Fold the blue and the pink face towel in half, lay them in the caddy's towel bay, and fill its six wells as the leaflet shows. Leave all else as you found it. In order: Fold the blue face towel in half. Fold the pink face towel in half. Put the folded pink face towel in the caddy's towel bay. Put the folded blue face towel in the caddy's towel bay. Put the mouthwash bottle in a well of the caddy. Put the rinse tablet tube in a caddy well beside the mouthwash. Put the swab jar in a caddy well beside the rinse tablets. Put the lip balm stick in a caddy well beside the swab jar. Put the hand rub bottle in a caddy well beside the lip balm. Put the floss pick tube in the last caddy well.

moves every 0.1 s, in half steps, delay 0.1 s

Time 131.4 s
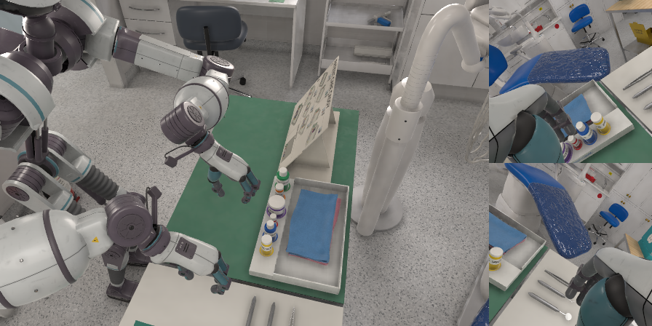C547 R465691345500600500597500474047t522524653i530592654m506592655e336628300 L479695407501600500403502526051t521478653i530407654m505407655e462675525

hold
hold
hold
hold
L500502500
hold
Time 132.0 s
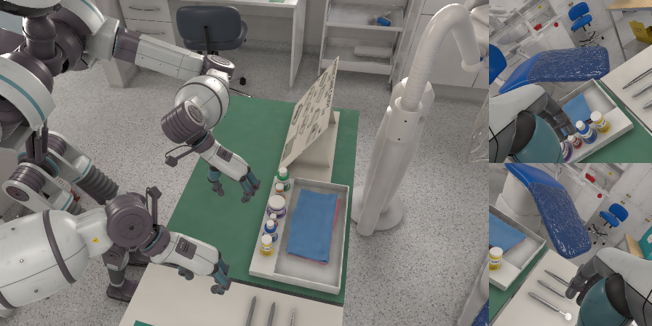C547 R465691345500600500597500474047t522524653i530592654m506592655e336628300 L479695408500600500403500526051t521478653i530407654m505407655e462674525

hold
hold
hold
hold
hold
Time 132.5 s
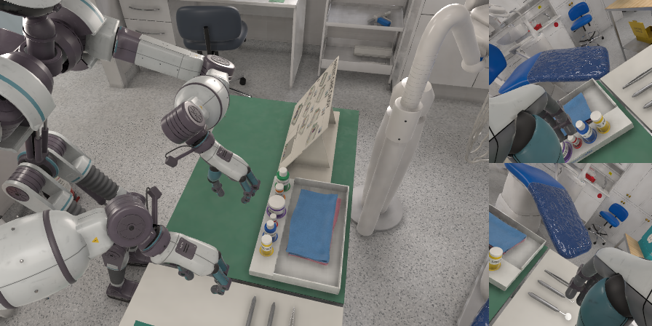C547 R465691345500600500597500474047t522524653i530592654m506592655e336628300 L479695408500600500403500526051t521478653i530407654m505407655e462674525

hold
hold
hold
hold
hold
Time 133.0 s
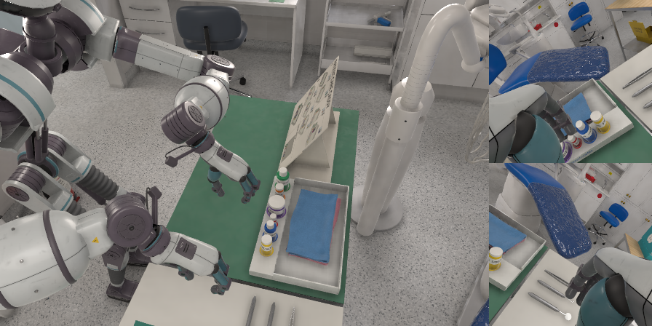C547 R465691345500600500597500474047t522524653i530592654m506592655e336628300 L479695408500600500403500526051t521478653i530407654m505407655e462674525

done
